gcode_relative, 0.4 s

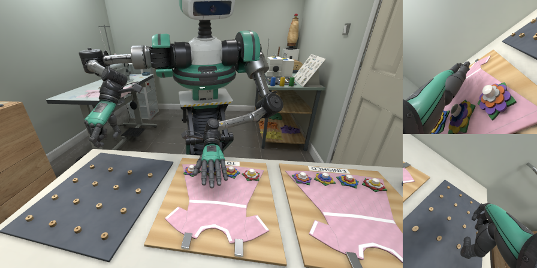R 463 -392 942, 2 0 -100, 89 -45 2, 28, tips 16 17 107, 16 77 107, 6 43 74, -10 40 66, -22 39 59. L 555 -76 802, 47 -9 -88, -87 12 -48, 30, tips 55 -104 74, 27 -143 97, 4 -154 102, -17 -145 97, -40 -121 88. Base. Camera 1083 -151 1264, -89 10 -45, 13 99 -3

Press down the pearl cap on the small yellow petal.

T2 G91 G1 X28.8 Y79.8 Z4.7 A0.0 B0.0 C0.0 S29.6
M100 (base) -0.3 0.1 0.0
